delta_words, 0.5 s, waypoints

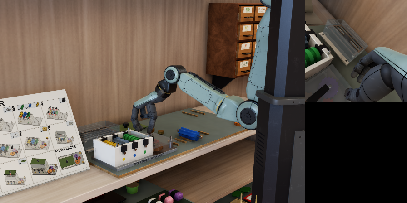R -28 501 1576, 0 100 0, -88 0 48, 29, tips 25 33 149, 31 81 150, 8 80 150, -13 48 79. Base. Camera 579, 0 24 97, 100 -1 0

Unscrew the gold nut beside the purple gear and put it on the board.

R right 26 down 1 away 4 tipaway 0 open 3t493498499i500500500m500500500r500500500 B500500500
